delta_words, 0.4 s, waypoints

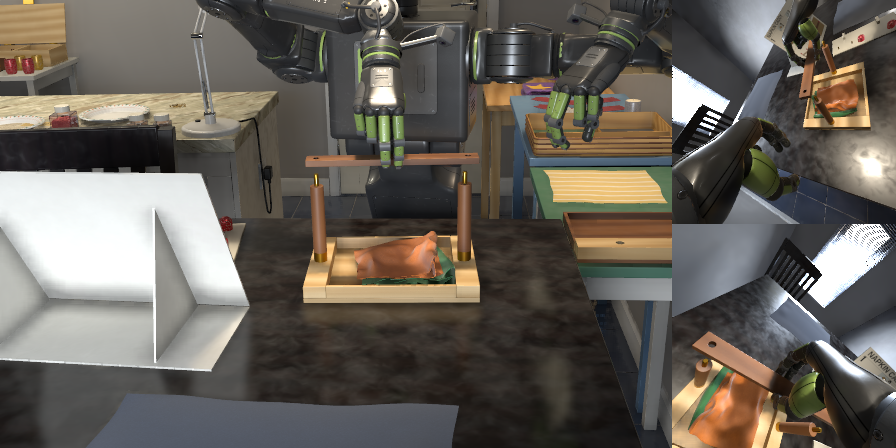R 71 360 1247, 0 100 0, -8 0 -100, 23, tips 15 27 124, 24 65 126, 6 66 125, -10 43 56, -22 41 51. L 349 338 1236, 0 100 -1, 84 0 54, 42, tips 15 -19 124, 24 -75 125, 7 -76 125, -10 -40 66, -21 -40 59. Base. Camera 1482, -2 35 94, 100 4 0

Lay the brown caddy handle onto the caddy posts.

R right 1 down 3 away 3 tipaway 0 close 15t502514497i499493498m500496498r500500500l500500500 L right 1 close 1t500500500i500500500m500500500r500500500l500500500 B500500500
